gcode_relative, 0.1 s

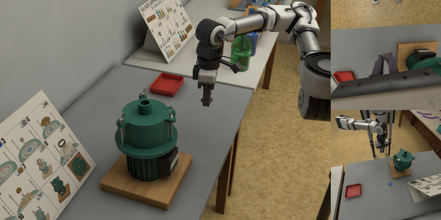R 559 -38 210, -1 0 -100, -18 98 0, 14. Base. Camera 296 898 845, 33 -75 -57, -92 -39 -1

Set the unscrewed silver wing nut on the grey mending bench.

G91 G1 X-0.6 Y0.6 Z-23.1 A0.0 B0.0 C0.0 S0.0
